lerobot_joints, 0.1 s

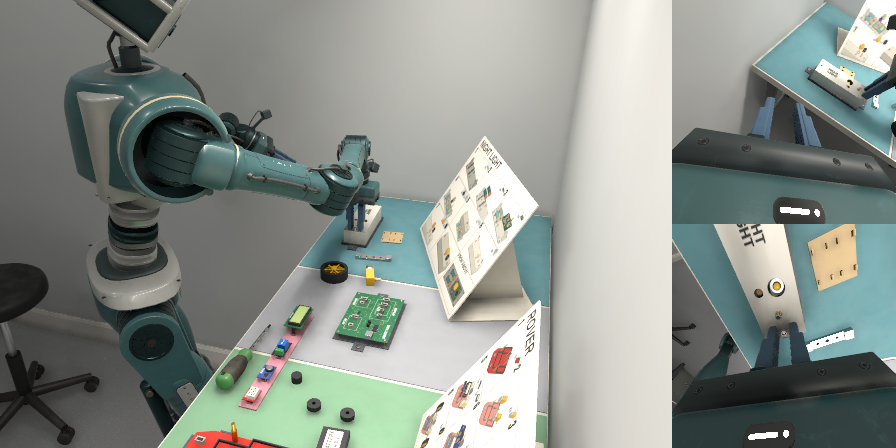R joints 65 2 -76 61 -118 88 13, 516 16 55, 0 0 -100, 68 -74 0, 16. L joints -14 55 1 126 -136 43 13, 457 295 139, 77 -29 -57, -34 -94 2, 27. Torso joints 483. Base. Camera -122 -1173 732, 39 80 -45, 90 -44 -1
{"right_j1.pos": 65.3, "right_j2.pos": 2.4, "right_j3.pos": -76.4, "right_j4.pos": 61.1, "right_j5.pos": -117.6, "right_j6.pos": 88.4, "right_j7.pos": 13.5, "right_grip.pos": 14, "left_j1.pos": -14.0, "left_j2.pos": 54.9, "left_j3.pos": 0.7, "left_j4.pos": 125.6, "left_j5.pos": -135.8, "left_j6.pos": 43.2, "left_j7.pos": 12.7, "left_grip.pos": 25, "t1.pos": 482.7, "forward.pos": 0.0, "left.pos": 0.0, "turn_left.pos": 0.0}

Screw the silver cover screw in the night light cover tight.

{"right_j1.pos": 66.8, "right_j2.pos": 2.8, "right_j3.pos": -79.1, "right_j4.pos": 61.2, "right_j5.pos": -114.9, "right_j6.pos": 86.9, "right_j7.pos": -13.2, "right_grip.pos": 14, "left_j1.pos": -14.0, "left_j2.pos": 54.9, "left_j3.pos": 0.8, "left_j4.pos": 125.6, "left_j5.pos": -135.8, "left_j6.pos": 43.2, "left_j7.pos": 12.8, "left_grip.pos": 25, "t1.pos": 482.6, "forward.pos": 0.0, "left.pos": 0.1, "turn_left.pos": 0.0}
